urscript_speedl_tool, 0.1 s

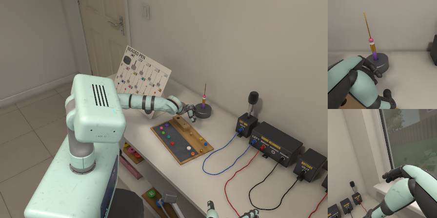R 151 543 331, 45 44 78, 90 -21 -39, 81, tips 13 -10 103, 18 89 104, 3 90 105. L 168 892 1066, 56 82 -14, -25 0 -97, 18, tips 14 -18 90, 14 -60 91, 5 -37 62. Base. Camera 981, 0 62 79, 100 0 0

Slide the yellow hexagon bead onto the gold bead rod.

speedl(in_tool([0.000, 0.000, 0.000, 0.00, 0.00, 0.00]), a=5) # right
rq_move(0) # right
set_thumb([0.000, 0.000, 0.000]) # right
set_index([0.000, 0.000, 0.000]) # right
set_middle([0.000, 0.000, 0.000]) # right
speedl(in_tool([-0.019, 0.168, 0.076, -0.06, -0.02, 0.20]), a=5) # left
rq_move(198) # left
set_thumb([0.000, 0.000, 0.000]) # left
set_index([0.000, 0.000, 0.000]) # left
set_middle([0.000, 0.000, 0.000]) # left
set_base([0.000, 0.000, 0.00])
